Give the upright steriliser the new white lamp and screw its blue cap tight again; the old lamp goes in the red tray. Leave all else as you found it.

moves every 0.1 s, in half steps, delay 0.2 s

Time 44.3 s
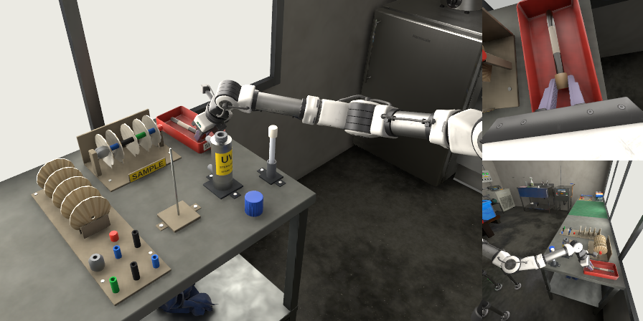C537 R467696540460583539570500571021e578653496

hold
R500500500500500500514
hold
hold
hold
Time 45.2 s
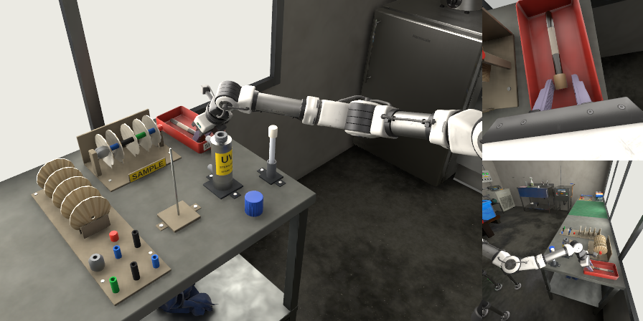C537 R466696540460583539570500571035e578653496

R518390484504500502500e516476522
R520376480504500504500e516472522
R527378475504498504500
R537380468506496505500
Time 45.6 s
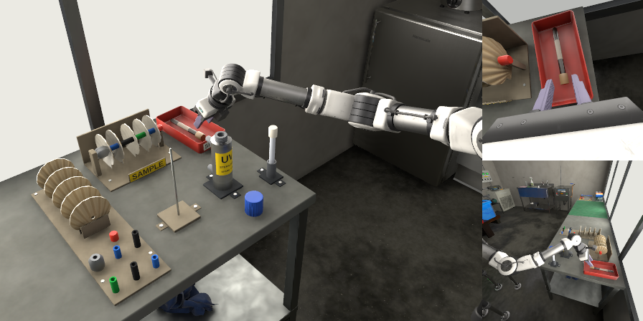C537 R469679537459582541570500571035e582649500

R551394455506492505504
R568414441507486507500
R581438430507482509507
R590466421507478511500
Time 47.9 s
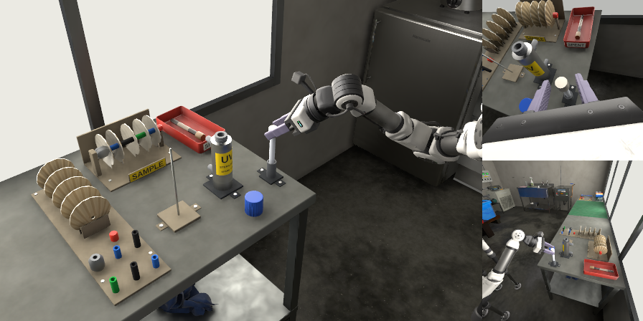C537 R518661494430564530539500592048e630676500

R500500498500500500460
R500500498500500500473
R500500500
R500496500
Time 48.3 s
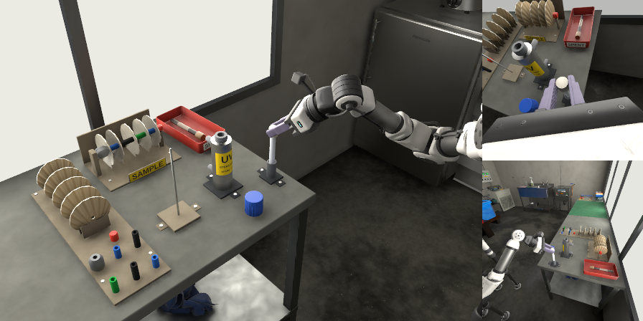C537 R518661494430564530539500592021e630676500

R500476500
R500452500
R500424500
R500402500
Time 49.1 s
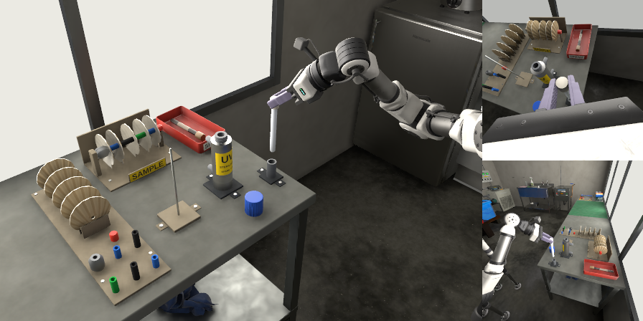C537 R518637494430564530539500592021e621661509

R420418478500488500500e442394516
R394450471500486502500
R383478468500484502500
R388496471500484502500
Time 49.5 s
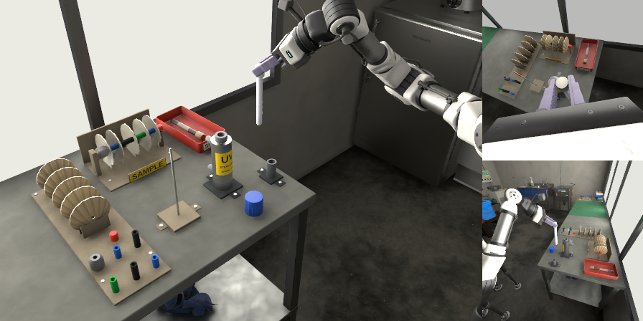C537 R505616491428565525533500594021e608637515

R422516480502488502500
R457530490502494502500
R482524498
R496512500
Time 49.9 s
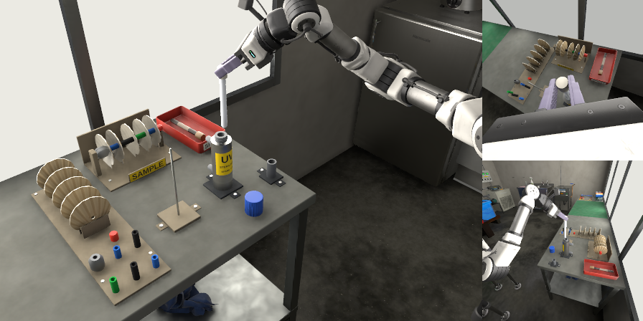C537 R485616485426564519524500597021e593631511

hold
hold
R500510500
R500520496
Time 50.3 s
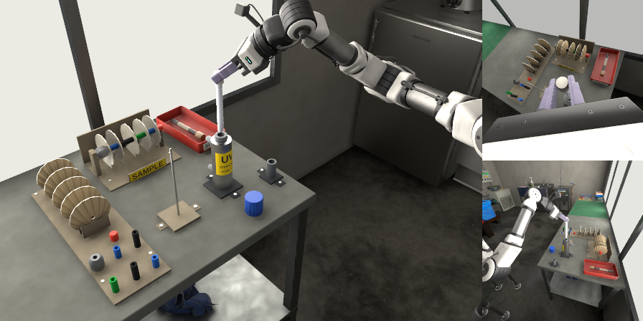C537 R484618485425564518524500597021e593634510

R500524496
R500526500
R500538502
R500554500
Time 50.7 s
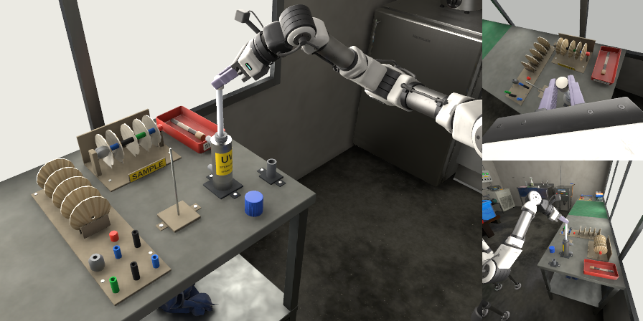C537 R484622484425564518524500597021e593636510

R500566498
R500572500
R500574500
R500574500
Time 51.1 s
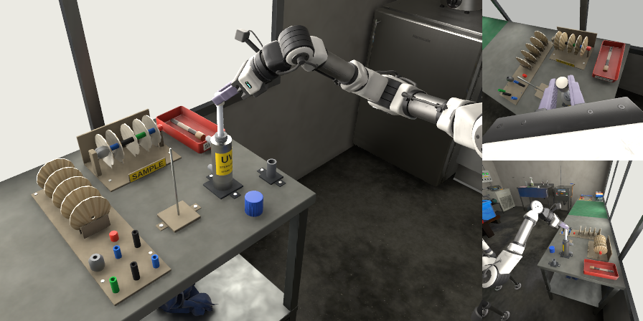C537 R484634484426564518524500597021e596643510

R500570500
R500562500
R500544500
R500526500
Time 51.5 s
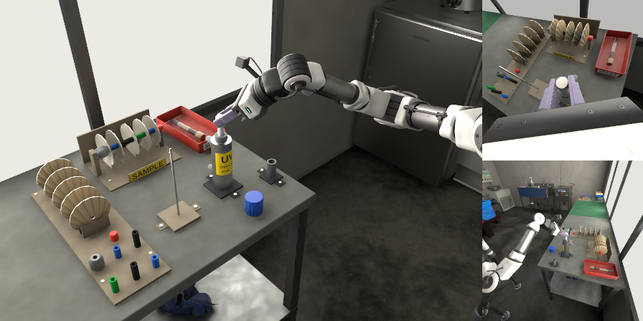C537 R484649484425564518524500597021e601653508

R500512500
hold
hold
hold
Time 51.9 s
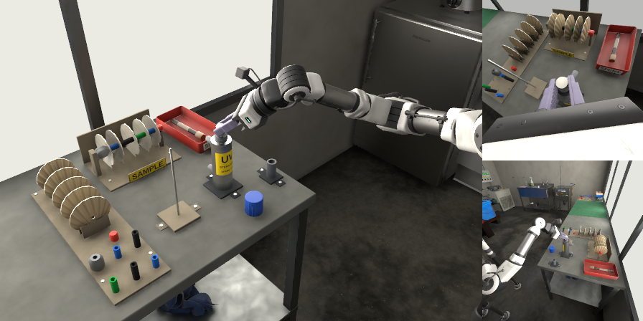C537 R484654484425564518524500597021e603657507

R500500500498500500524
hold
R500500500500500500500
hold
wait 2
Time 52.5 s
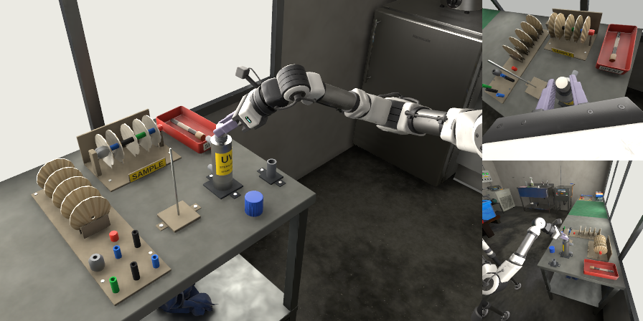C537 R484654484425564518524501597028e603657507

R510494497500500498500
R527480493499500494500
R542474484504492482504
R551478473513478467500
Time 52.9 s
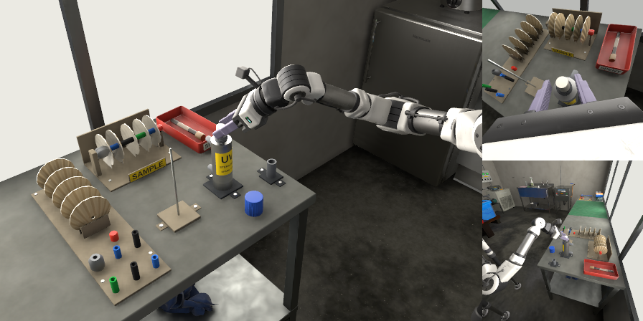C537 R485654484426565518524500597045e603657507

R546488466522464458509e480434518
R536502465526454456500
R526512464526448458514
R522516466524444458500
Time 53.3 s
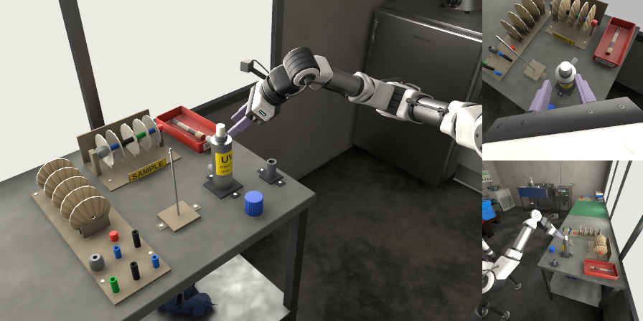C537 R494649479438577515508488599045e601646511

R520516466522442460519
R519516468518442462500
R519518468514440463504e469450493
R519520468512438465500e476436496
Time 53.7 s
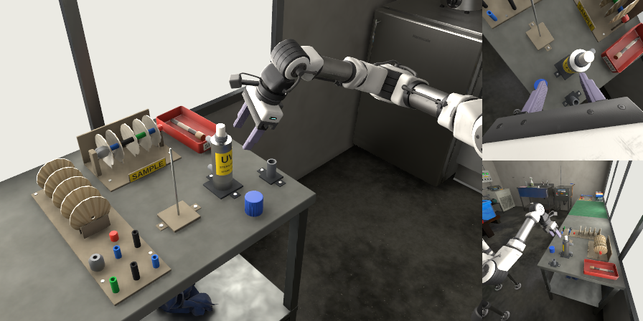C537 R499652472459591509463474589064e595634511

R521526470507436467504e475448491
R519532470503436468500e475460489
R517544472501434472503e477474490
R515556475500432476500
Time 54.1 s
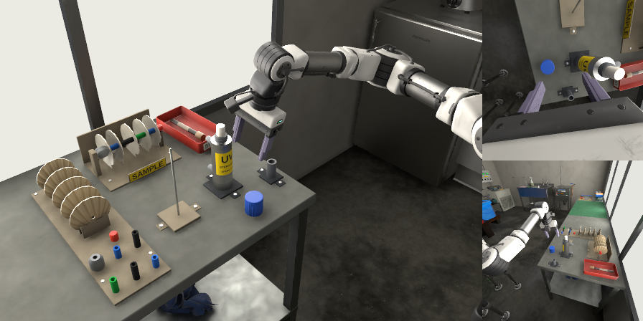C537 R504657465481598504423482561072e589623510

R512572481500438482500
R505584490499446492500
R502578498498460498500
R502556500500474500500
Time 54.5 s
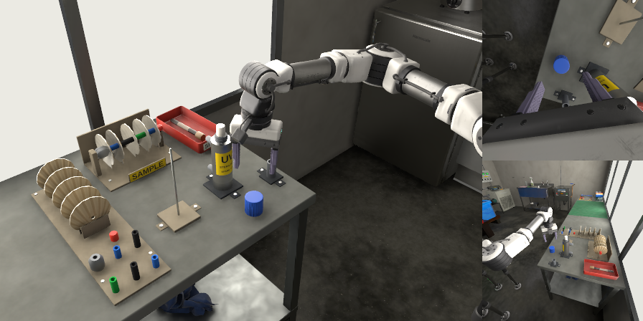C537 R507666461497600501403497523075e585622507

R500532500500486500500
R498512500500494500500
hold
hold
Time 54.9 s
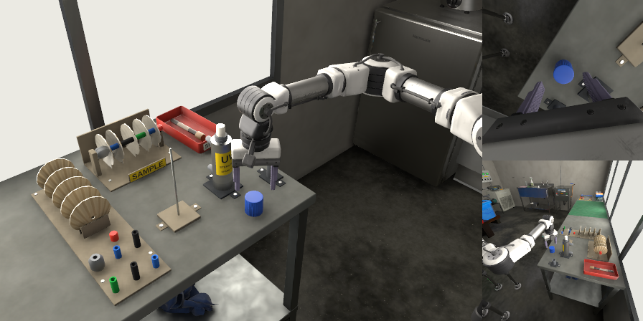C537 R507681460500600500400500496075e585628507

hold
R500518500500500500494
R500536500500500500486
R498550500
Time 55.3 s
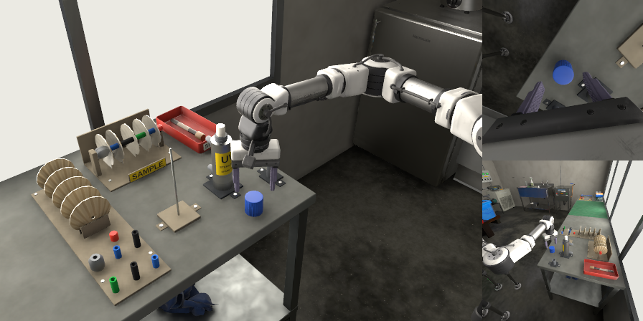C537 R507682460500600500400500495075e585628507

R498552500500500500491
R498544500
R498530500
R498514500
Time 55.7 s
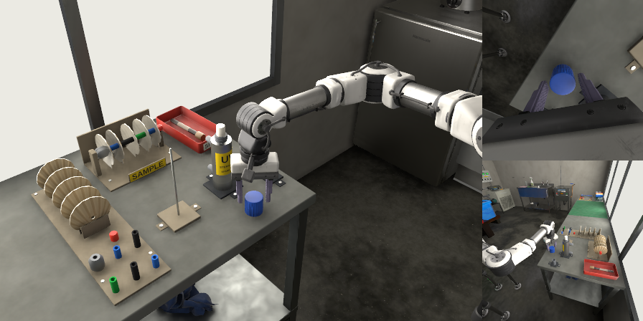C537 R507691460500600500400500495058e585632507

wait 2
R502500500500500500460
R500500500500500500460
R500500500500500500460
hold
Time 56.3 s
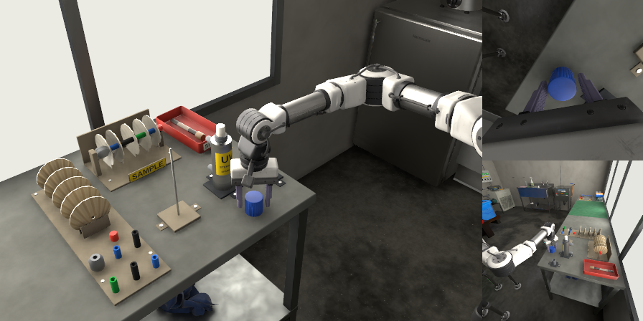C537 R507695460500600500400500495058e585634506

R500500500500500500460
R500500500500500500490
R500500500500500500490
R500500500500500500490
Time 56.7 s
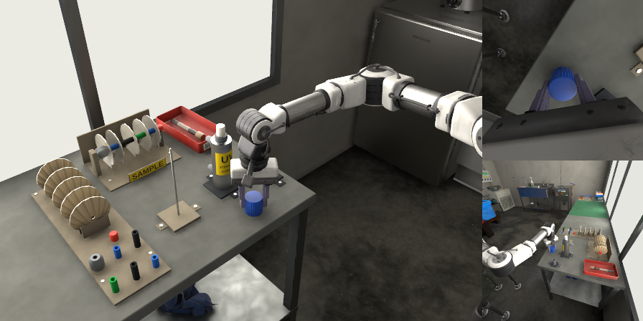C537 R507695460500600500400500495044e585634506

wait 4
R500474500
R500442502e500478504
R500408502500494500500e496460504
R502386500500484500500e496446504
R500372500500462500500e494434501
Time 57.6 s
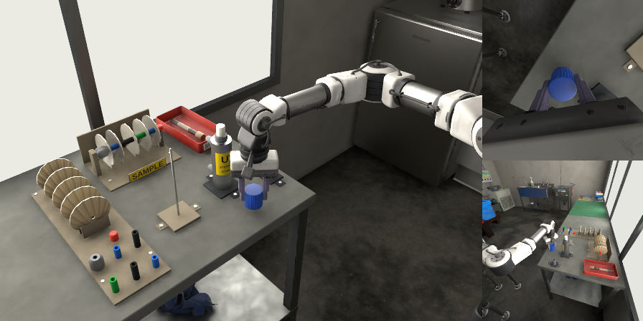C537 R507687460500600500400500494044e585632507

R500372500500442500500e496414498
R496374504500430500500e497404494
R491382511500424500500e499398488
R477406528500422500500e495424485
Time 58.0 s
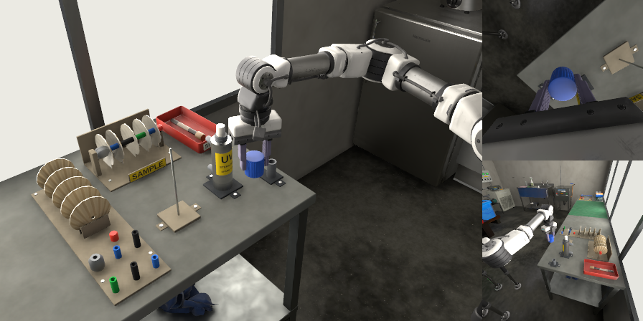C537 R507660460500600500407500463044e584618507

R464434543500422500500e494446483
R448460559500420500500e484464480
R439478570502418502500e474486479
R434494578502420502500e466506478
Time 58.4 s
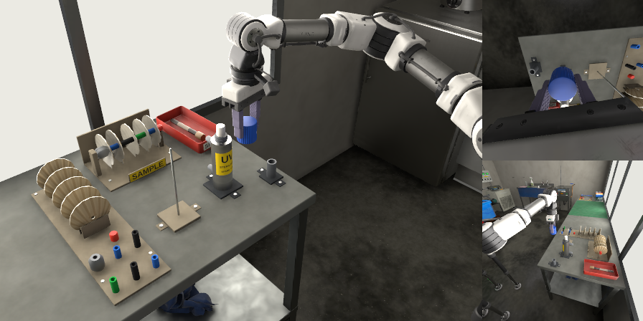C537 R501642467500600499442500419044e583601504

R436506574500424502500
R455532552500448502500
R477554528502474502500
R491556511502490500500
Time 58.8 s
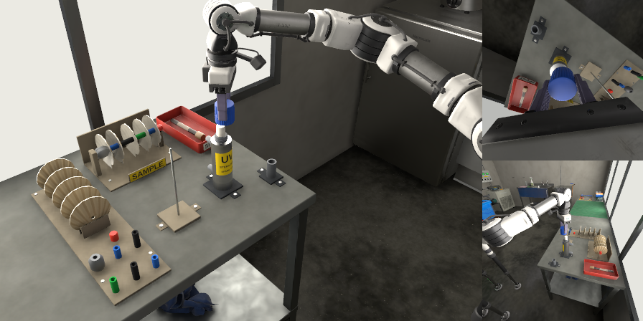C537 R488641482500600499494499400044e576600499

R498544504
R500524500
hold
hold
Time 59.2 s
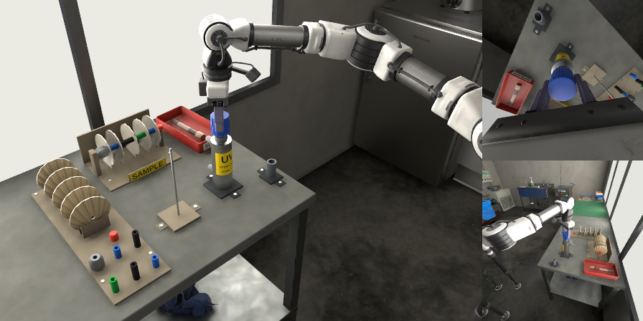C537 R486650485500600500501500400044e574606499

hold
R500502498
R500504498
R500508498
R500512500
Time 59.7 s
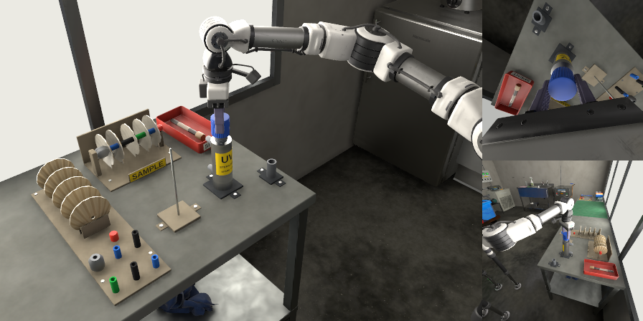C537 R486652484500600500501500400044e575606500

R500510500
R500508500
hold
R500502500
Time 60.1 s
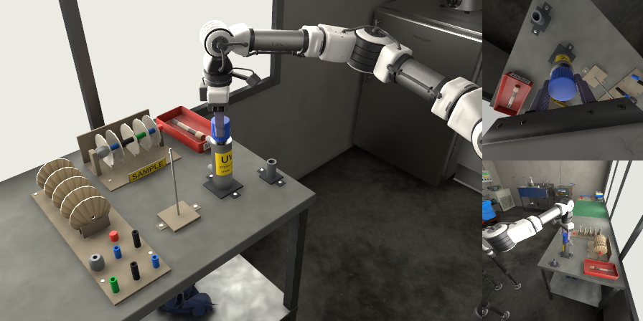C537 R486654484501600500501500400045e575607500

hold
hold
R500502500500546500500
R500502500500592500500
R500502500500610500500
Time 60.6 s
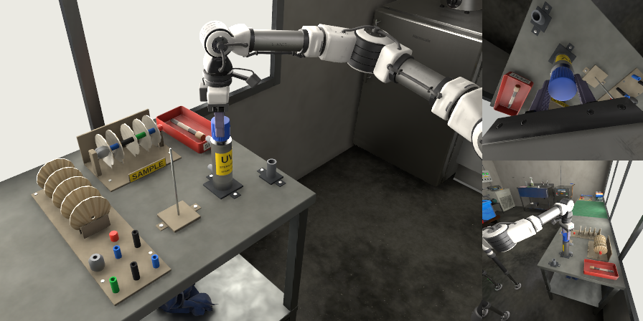C537 R486654484500600500497500400044e575607500

R500502500500612500500
R500502500500612498500
R500502500498612498500
R500502500498612498500
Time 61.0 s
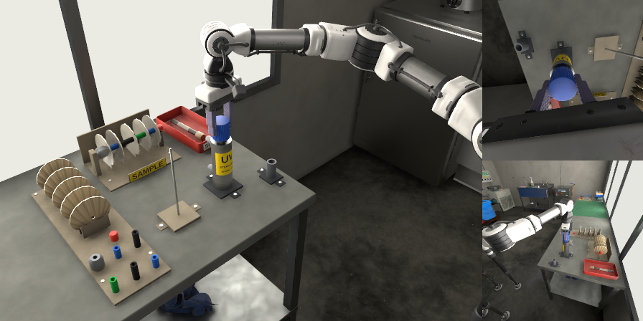C537 R486654484500600500426500433044e575606500

R500504500498612498500
R500504500498612498500
R500504500498614498500
R500504500498614498500
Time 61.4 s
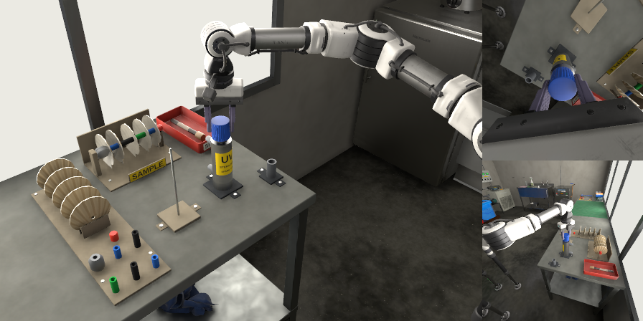C537 R486654484499600500400499508044e576604500

R500504500498612498500
R500504498498612498500
R500504498496612498500
R498504498496612498500e496500498
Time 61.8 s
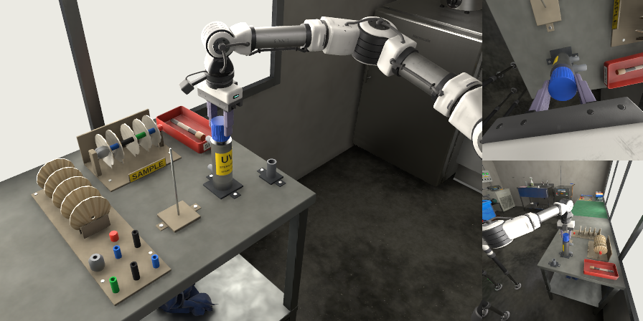C537 R486654484499600501438499579044e576602500

R498504500496612498500
R498504500496614498500
R498504500496614500500
R498504500496612500500
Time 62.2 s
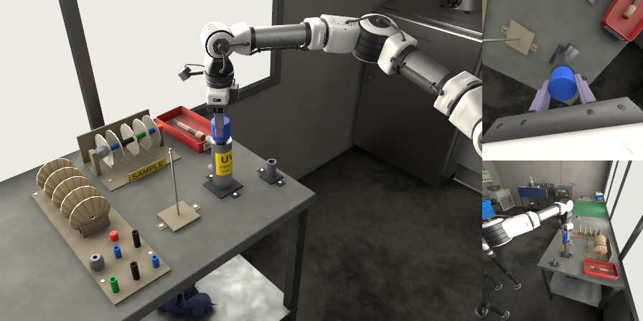C537 R486654484500600501506499600044e576600499

R498504500496612500500
R498504500498612500500
R498504500498612500500
R498504500498614500500
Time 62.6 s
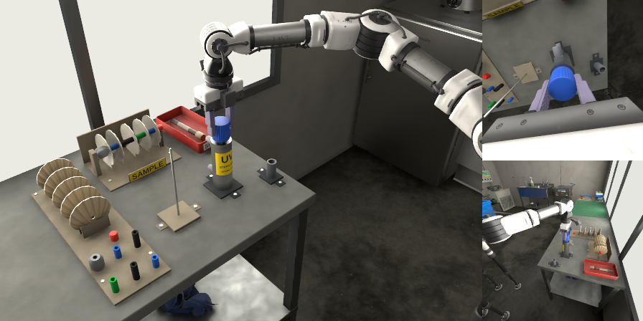C537 R486654484500600501583499555044e576597498

R498504500498614500500
R500504500498612500500
R500504500498612500500
R500504500498612500500
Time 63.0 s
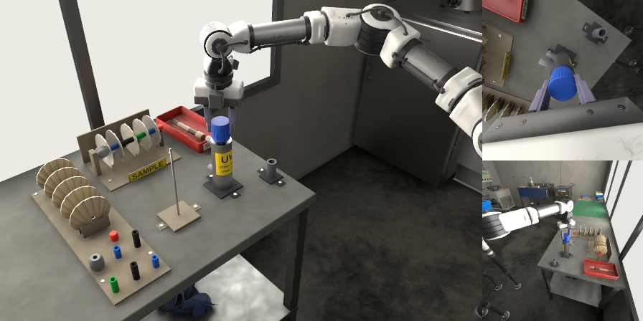C537 R486654484500600501597500476044e576594497

R500504500498606500511
R500504500498568500500
hold
hold
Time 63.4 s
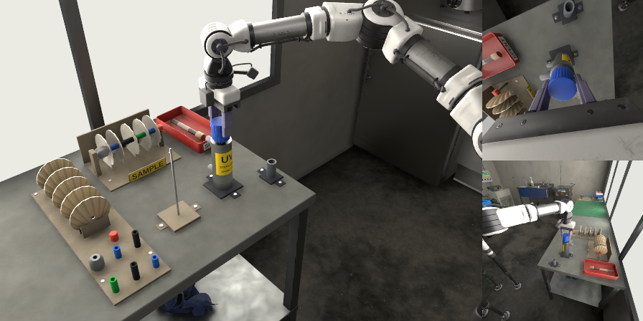C537 R486654484500600500553500415045e576590496

R500500500500492500500
R500500500500454500500
R500500500500414500500
R500500500500392502500
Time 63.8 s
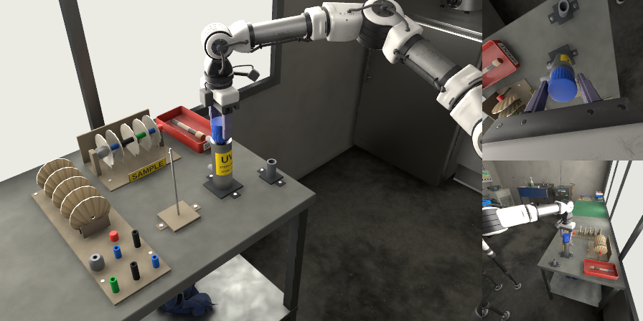C537 R486655484500600500554500416055e576590496

R500500500500388502500
R500498500500388502500
R500500500502390502500
R500500500502390502500
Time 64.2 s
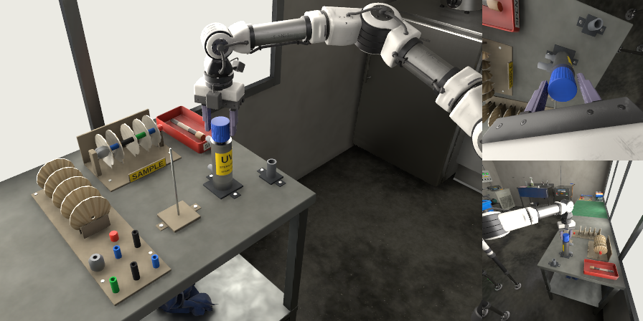C537 R486655484500600500598500478055e576594497

R500500500500388500500
R500500500500388500500
R498502500500388502500
R500500500500388502500
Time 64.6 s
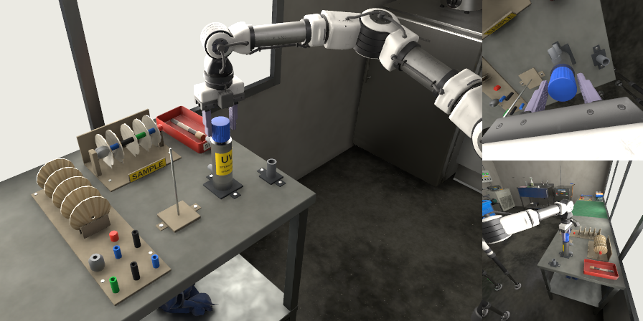C537 R486655484500600500583500556055e576597498

R500500500500390502500
R500500500502390502500
R500500500502388502500
R500500500500388500500
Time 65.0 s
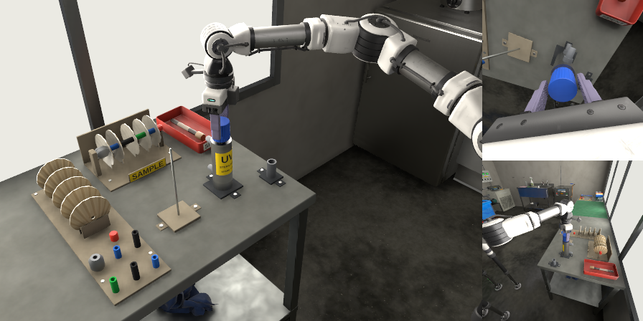C537 R486655484500600500516501599055e576600499

R500500500500388500500
R500500500500388502500
R500500500500390502500
R500500500500390500500
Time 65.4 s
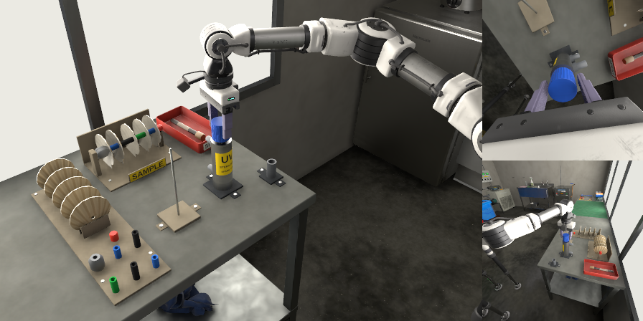C537 R486655484500600500439500579055e576602500

R500500500500388500500
R500500500500388502500
R500500500500396502500
R500500500502434500500
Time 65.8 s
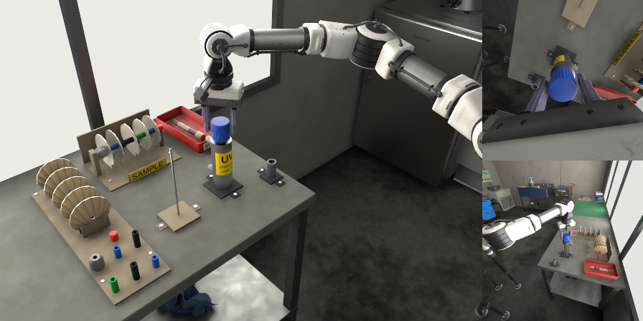C537 R486655484500600500400500509055e575604500

hold
R500500500500496500500
hold
hold
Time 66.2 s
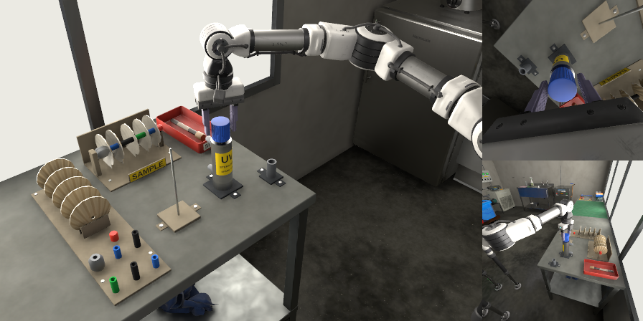C537 R486655484500600500405500470055e575605500

R500500500500500500460
R500500500500500500460
R500500500500500500460
R500500500500502500460
R500500500500500500490
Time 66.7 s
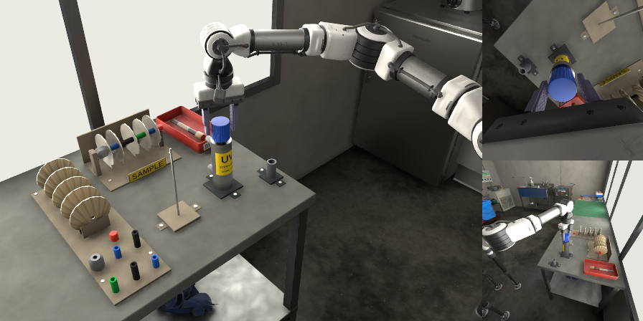C537 R486655484500600500405500470055e575605500

R500500500500500500490
R500500500500508500490
R500500500500546500500
R500502500500586500500
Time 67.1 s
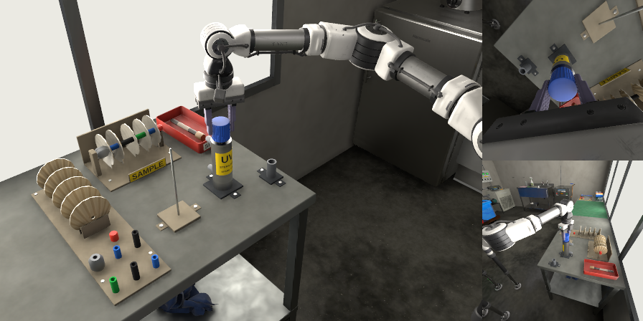C537 R486655484500600500405500470044e575605500

R500502500500606498500
R500502500500610498500
R500502500498612498500
R500502500498612498500
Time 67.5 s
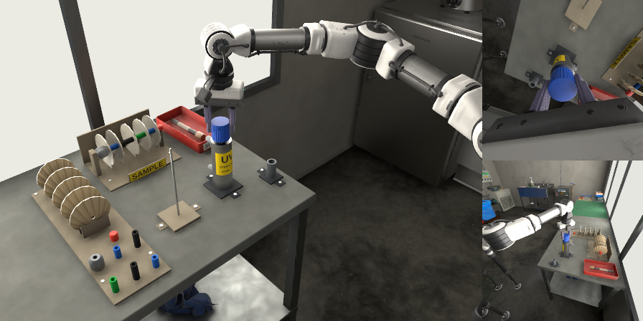C537 R486655484500600500402500522044e576604500

R500502500498612498500
R500502500498612498500
R500502500498612498500
R500502500496612498500
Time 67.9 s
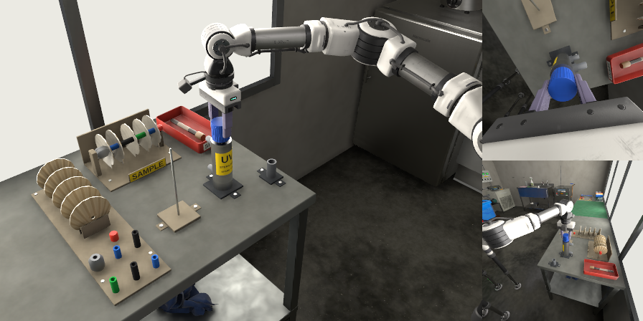C537 R486655484499600501449499586044e576602500

R500502500496612498500e498498498
R498502500496612498500
R498502500496612500500
R498502500498612500500
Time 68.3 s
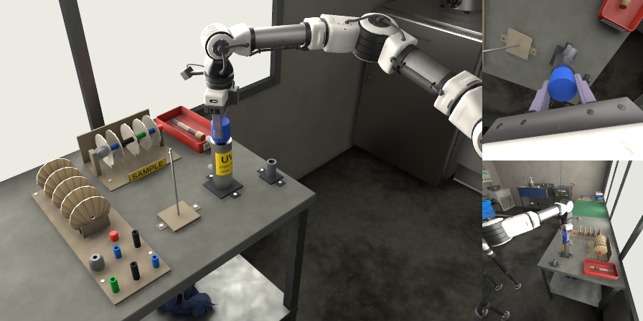C537 R486655484500600501518499598044e576600499

R498502500498612500500
R498502500498610500500
R500502500498610500500
R500502500498612500500
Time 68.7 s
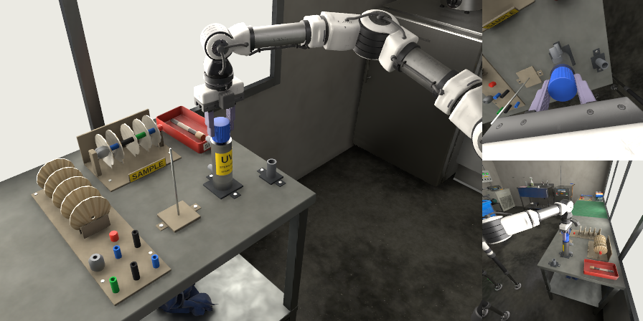C537 R486655484500600501589500545044e576597498

R500502500498612500500
R500502500498612500500
R500502500498612500500
R500502500498604498511
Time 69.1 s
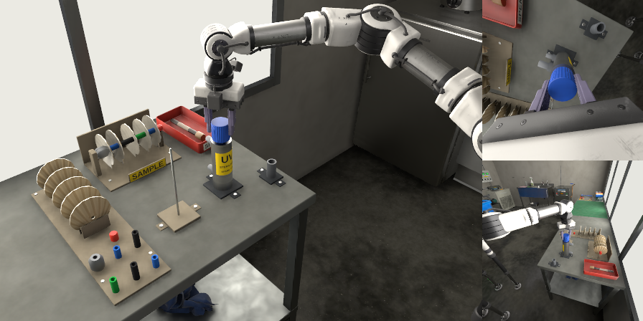C537 R486655484500600501597500475044e576594497

R500502500498566498500
R500502500498526500500
hold
hold
